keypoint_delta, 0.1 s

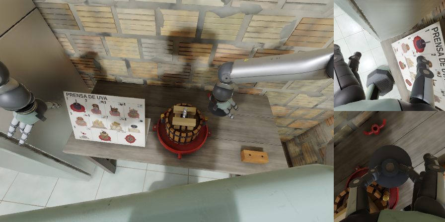R 276 660 463, 27 90 34, 79 0 -61, 34, tips 0 -25 144, 23 81 144, 0 27 146, -23 84 143. L -499 536 308, -36 91 21, 51 1 86, 126, tips 0 76 145, 23 -102 129, 0 -74 146, -23 -101 130. Base. Camera 868, 0 84 54, 100 0 0

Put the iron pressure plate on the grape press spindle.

R465463487503500493483500515t500525490i500498501m500461482r500505497 L500500500t500500500i500500500m500499500r500499499 B500500500
